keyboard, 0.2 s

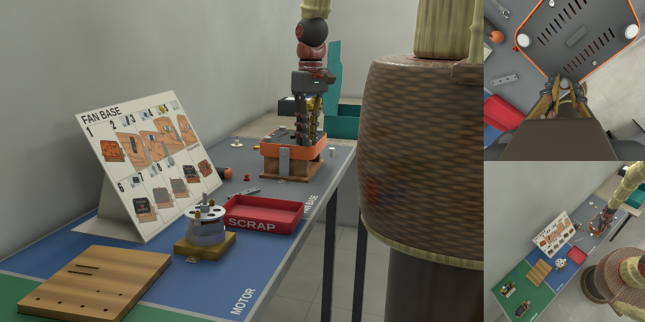R 178 295 1288, 0 100 -1, 85 1 52, 20. Base. Camera 414, 0 27 96, 100 0 0

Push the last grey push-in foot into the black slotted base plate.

> f1 z11
